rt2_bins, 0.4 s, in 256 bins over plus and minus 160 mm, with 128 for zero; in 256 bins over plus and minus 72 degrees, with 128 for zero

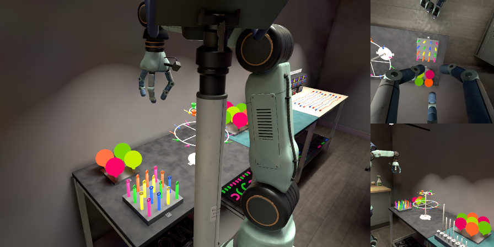R 369 202 1324, 0 0 -100, 0 100 0, 57, tips 0 -25 147, 21 12 146, -51 30 147. Base. Camera -374 396 1579, 84 -35 -42, -36 -93 4

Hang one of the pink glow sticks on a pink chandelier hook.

0 128 128 128 128 128 128 153 128 128 128 128 128 128 128 128 128 158 74 137
